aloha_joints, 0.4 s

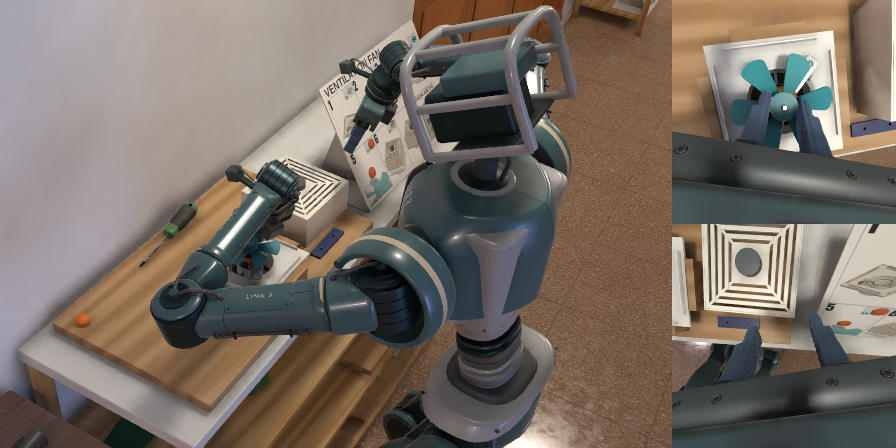R joints 100 67 -85 128 -91 83 41, 412 -227 215, 33 13 -93, 36 -93 0, 52. L joints 73 35 -74 122 -122 92 67, 437 74 128, 39 -12 -91, -26 -97 1, 29. Torso joints 417. Base. Camera -382 1054 1220, 42 -65 -63, -81 -58 6
[1.270, 0.604, -1.299, 2.123, -2.122, 1.607, 1.162, 0.26, 1.747, 1.165, -1.477, 2.233, -1.596, 1.454, 0.715, 0.48, 0.417, 0.000, 0.000, 0.000]

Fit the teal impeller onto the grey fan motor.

[1.272, 0.598, -1.303, 2.119, -2.125, 1.613, 1.162, 0.40, 1.746, 1.165, -1.477, 2.232, -1.596, 1.454, 0.715, 0.48, 0.417, 0.000, 0.000, 0.000]
